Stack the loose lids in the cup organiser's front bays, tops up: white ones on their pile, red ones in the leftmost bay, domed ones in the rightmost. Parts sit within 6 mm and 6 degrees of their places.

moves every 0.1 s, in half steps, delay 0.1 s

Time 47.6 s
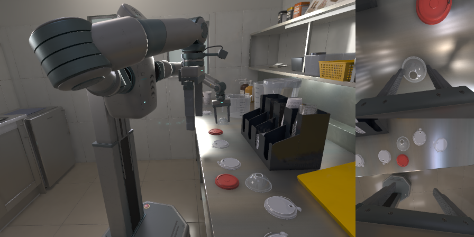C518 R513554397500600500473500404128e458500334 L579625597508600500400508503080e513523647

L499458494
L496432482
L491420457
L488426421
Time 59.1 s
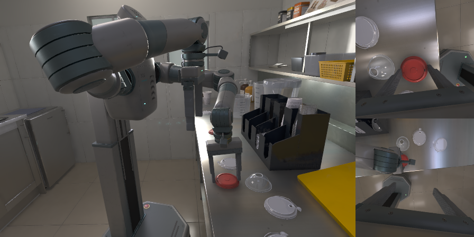C518 R513554397500600500473500404128e458500334 L544623418508600500400508503089e557532498

L525414550
L536416582
L544428611
L547436629500500500500
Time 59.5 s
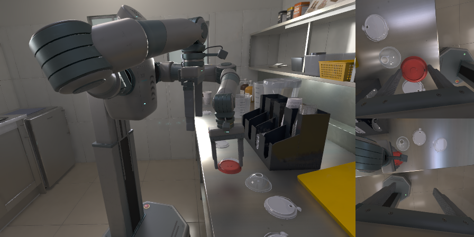C518 R513554397500600500473500404128e458500334 L550610428508600499400508503089e563523510

L549442637
L549446639502500498500
L549448639
L549448639e520458637
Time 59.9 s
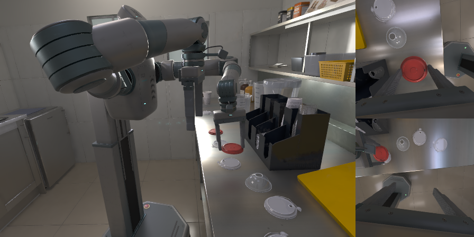C518 R513554397500600500473500404128e458500334 L558601450509600499400509503089e570516532

L549448639e513460638
L550448641e503458642
L548448641502500500500e496464646
L548448641502498498500
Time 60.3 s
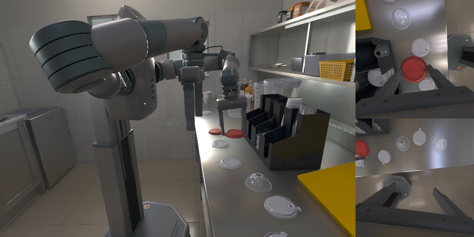C518 R513554397500600500473500404128e458501334 L566593473510600499401510503089e571509556

L549446639
L549446639
L549448639
L549448639502500498500e458482633
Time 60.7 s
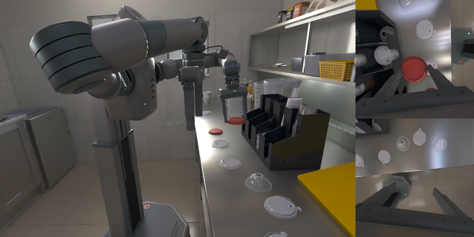C518 R513554397500600500473500404128e458501334 L574584495511599500401511502089e567505580

L549450637e453482626
L547450635e448484621
L543456626e447490609
L540464612500500498500
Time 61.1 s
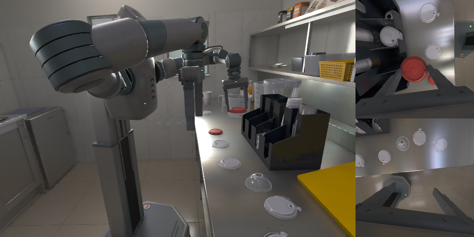C518 R513554397500600500473500404128e458501334 L582576517512599500401512502089e558503601

L531482590
L521504561502500498500
L518522535
L518534517
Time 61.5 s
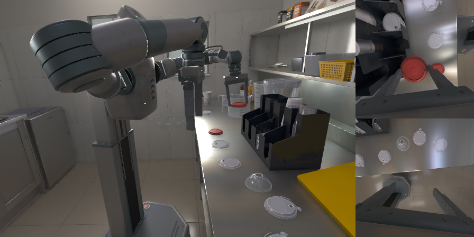C518 R513554397500600500473500404128e458501334 L587575529513599499401513503089e553504611

L536534505
L564532501
L583524497500500498500
L587516498e520508469
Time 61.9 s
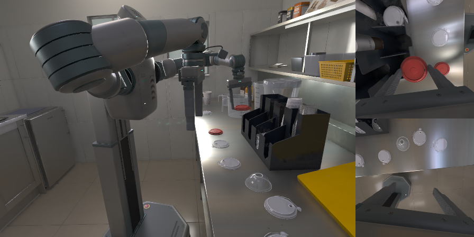C518 R513554397500600500473500404128e458501334 L596581530512599500401512503089e555508608

L575506499
L553500499
L533498499
hold
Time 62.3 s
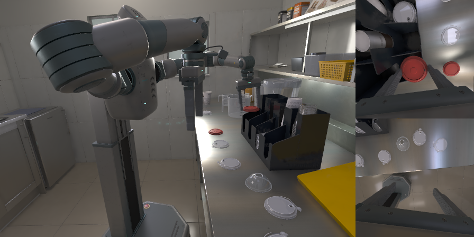C518 R513554397500600500473500404128e458500334 L606582530513599500401513502089e557508605

hold
hold
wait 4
L498498498
hold
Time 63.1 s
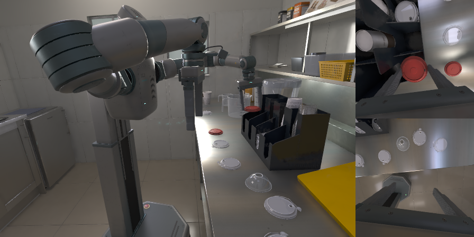C518 R513554397500600500473500404128e458500334 L607582529513599500401513502089e557508604

hold
hold
hold
L500508502
L504516501
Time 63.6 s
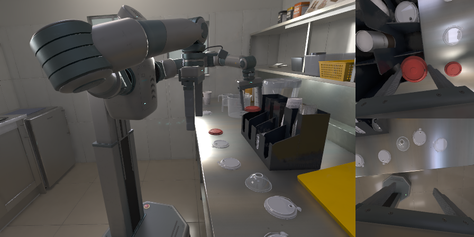C518 R513554397500600500473500404128e458500334 L607582529513599500401513502089e557508604

L508528500
L508534500
L509546502
L507556503
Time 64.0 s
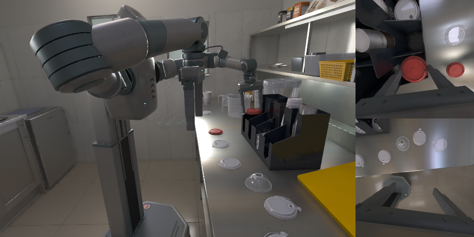C518 R513554397500600500473500404128e458500334 L609588529513599500401513503089e558511603

L505570503
L504580501
L502586500e509536486
L500582500e508536488
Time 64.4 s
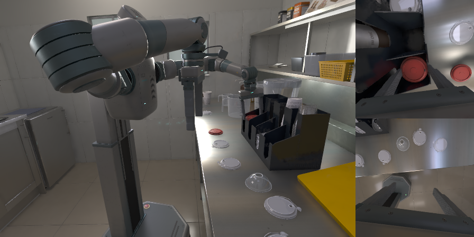C518 R513554397500600500473500404128e458500334 L610600529513599500401513503089e559517602

L500574500
L498564500
L498552500
L498542500
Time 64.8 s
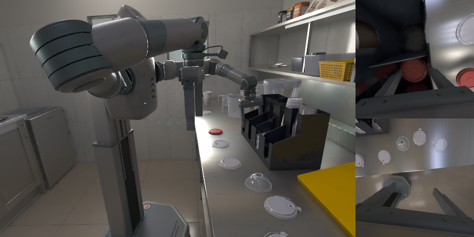C518 R513554397500600500473500404128e458500334 L610612529513599500401513502089e560522601

L498530502
L498520502
hold
L498502500500500500503
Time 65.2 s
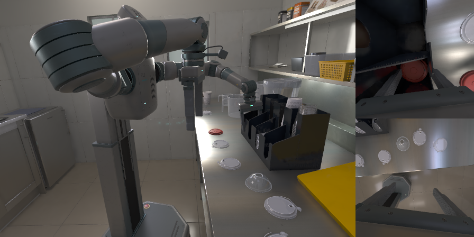C518 R513554397500600500473500404128e458500334 L610616529513599500401513503089e560524600

hold
hold
hold
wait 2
L498486500
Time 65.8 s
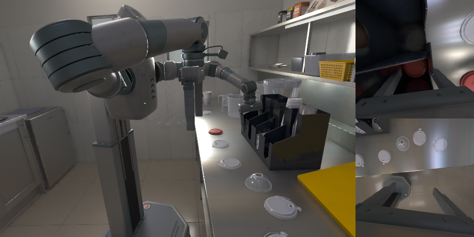C518 R513554397500600500473500404128e458500334 L610616529513599500401513502092e560524600

L494470501
L480450502
L462438502
L431448502
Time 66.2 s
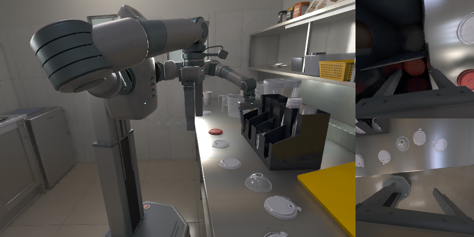C518 R513554397500600500473500404128e458500334 L608610529513599500401513503092e559522602

L407464503e481478535
L389482505e479486537
L383490506500500500516e480492533
L379494507e480498533
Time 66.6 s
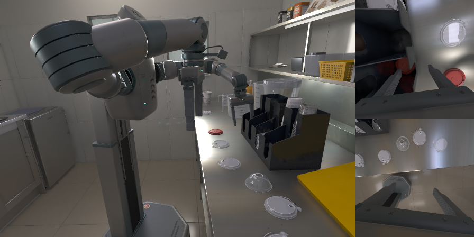C518 R513554397500600500473500404128e458501334 L592606530514599500401514503097e556519608

L378498511500500502500e480502533
L382504531e472506543
L391510553501500504500e459508560
L402518578499500506500
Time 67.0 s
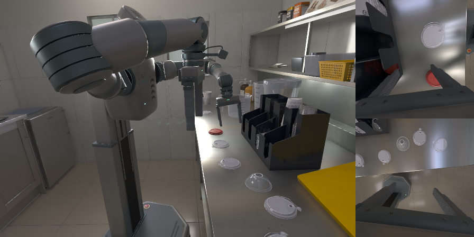C518 R513554397500600500473500404128e458501334 L573606533514599500401514503108e551519615

L415526593500500508500
L429526592500500508500
L445522579500500508500
L461514557501500506500
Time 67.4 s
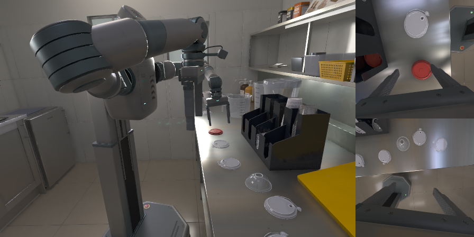C518 R513554397500600500473500404128e458501334 L560610548510599499401510503108e539522629

L473510538
L484504522
hold
hold
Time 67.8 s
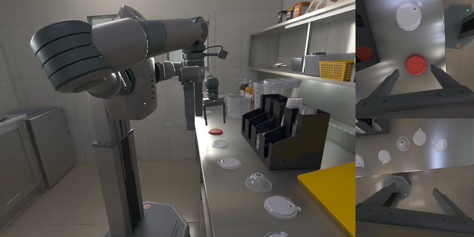C518 R513554397500600500473500404128e458501334 L557611553508600500400508503108e534523633

hold
hold
L498512498
L496526499
L496544499
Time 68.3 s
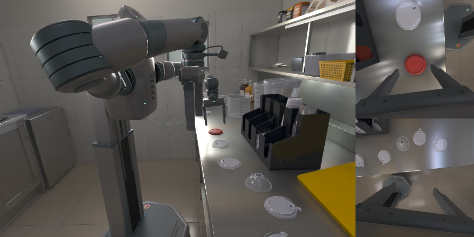C518 R513554397500600500473500404128e458501334 L557613553508600500400508503108e535524633

L496556499e514518487
L496556499
L498548498
L498536500
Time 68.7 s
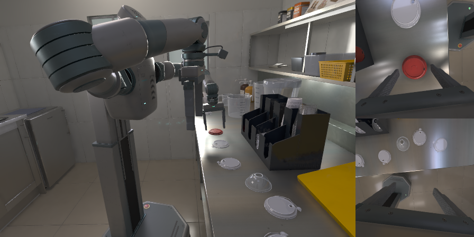C518 R513554397500600500473500404128e458500334 L557622552508600500400508503108e537527631

L498524500
hold
hold
hold
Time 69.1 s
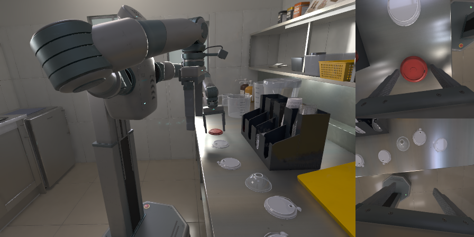C518 R513554397500600500473500404128e458500334 L557625553508600500400508503108e537528631

L498500500500500500479
hold
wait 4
L500498500
L500488500
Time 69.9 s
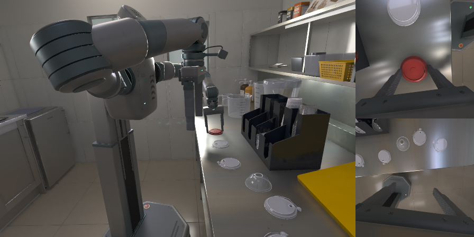C518 R513554397500600500473500404128e458501334 L557625553508600500400508503089e537528631

L500472500
L504442497
L510418490
L533400473500500498500
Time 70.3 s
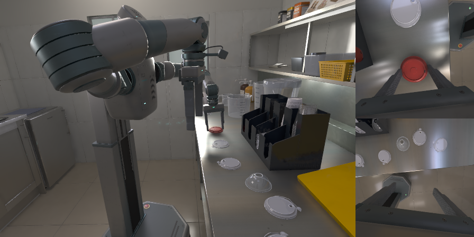C518 R513554397500600500473500404128e458500334 L558618552508600500400508503089e536525632

Re502498502 L555394458499500496500e534450466
L574396444
L583398436501500496500
L586402433501500496500
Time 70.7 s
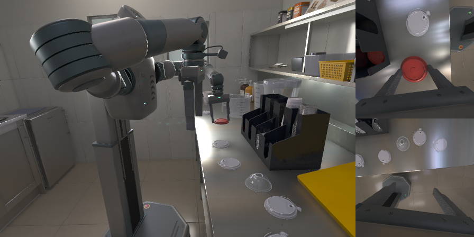C518 R513554397500600500473500404128e458500334 L568601544510600500401510502089e543517625

L590404432
L597412437499500496500e550452428
L607422443499500496500
L611442456499500496500
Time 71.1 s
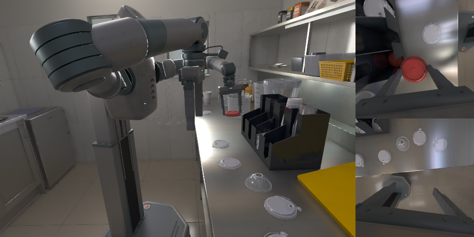C518 R513554397500600500473500404128e458500334 L584587534511599500401511502089e551510614

L612460468499500496500
L600478481
L584490491
L561496498
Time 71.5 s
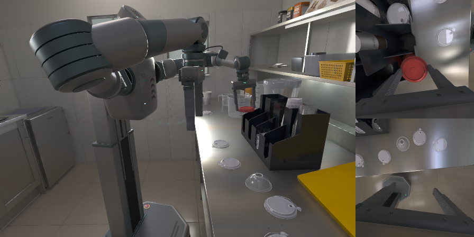C518 R513554397500600500473500404128e458500334 L602582529512599500401512502089e556508606

L539498500
L521500502
hold
hold
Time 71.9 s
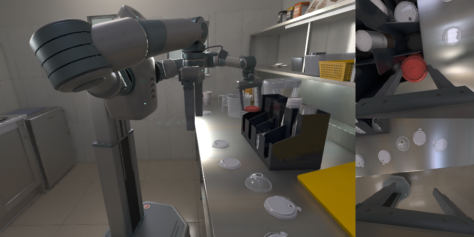C518 R513554397500600500473500404128e457500334 L607582529513599500401513502089e557509604

hold
L498498500
hold
L500504500
L504512501
L508526500
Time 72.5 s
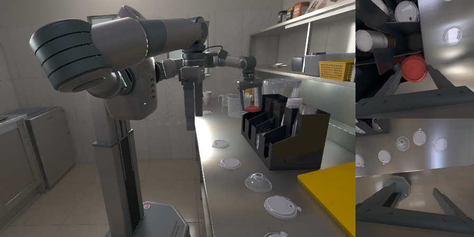C518 R513554397500600500473500404128e457500334 L607583529513599500401513502089e558509604

L508536500e508510488
L508550500e509518486
L508566500
L506582501
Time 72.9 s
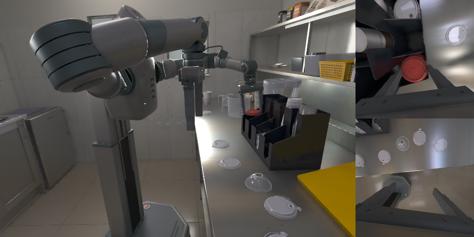C518 R513554397500600500473500404128e457500334 L609591529513599500401513502089e559512603

L504592501
L500594502
L500588502
L498576502
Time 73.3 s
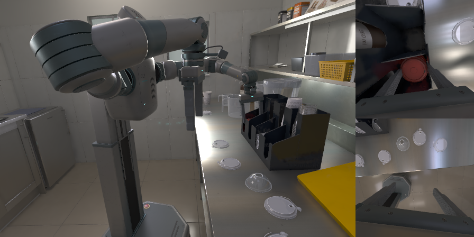C518 R513554397500600500473500404128e457500334 L610606529513599500401513502089e560519601

L498562500
L498546500
L498532500
L498518500
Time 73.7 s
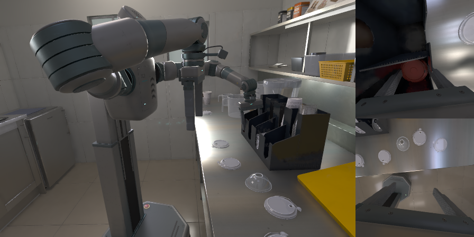C518 R513554397500600500473500404128e457500334 L610615529513599500401513502089e560524600

hold
L498502500500500498504
hold
L498498502500500500500
